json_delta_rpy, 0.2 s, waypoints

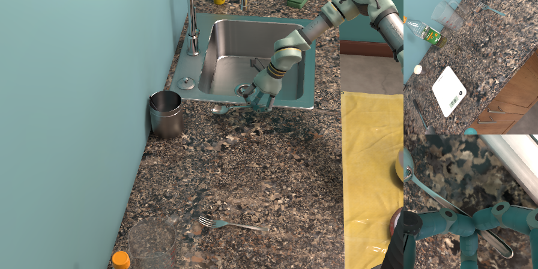R 240 -707 953, 36 -21 -91, -78 46 -42, 2, tips 0 -4 130, 11 4 132, -10 4 133. L 394 71 1251, 46 -74 -50, -89 -40 -23, 142, tips 0 82 147, 71 -41 147, -71 -41 147. Camera 1139 314 2196, -39 -58 -71, -81 59 -3

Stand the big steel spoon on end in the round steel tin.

{"right": {"position": {"x": -0.2, "y": 0.2, "z": 4.6}, "rotation": {"roll": -0.1, "pitch": -0.1, "yaw": 0.0}, "grip": 0.00, "thumb": {"thumb_x": 0.0, "thumb_y": 3.8, "thumb_z": -2.9}, "index": {"index_x": -11.0, "index_y": -4.0, "index_z": -8.0}, "middle": {"middle_x": 12.0, "middle_y": -5.0, "middle_z": -9.0}}, "left": {"position": {"x": -0.2, "y": 0.1, "z": 0.1}}}
